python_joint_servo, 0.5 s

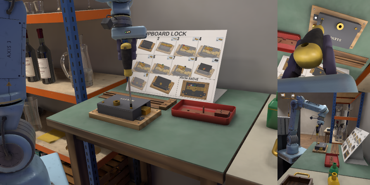R joints 6 5 21 99 -46 107 -72, 414 51 233, -15 -22 -96, -82 57 -1, 31. Torso joints 386. Base. Camera 124 -684 375, 40 86 -32, 90 -44 -7
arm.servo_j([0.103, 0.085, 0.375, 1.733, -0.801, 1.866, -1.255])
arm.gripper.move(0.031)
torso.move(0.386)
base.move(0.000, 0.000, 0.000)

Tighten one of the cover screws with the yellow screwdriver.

arm.servo_j([0.100, 0.125, 0.339, 1.696, -0.752, 1.924, -0.947])
arm.gripper.move(0.000)
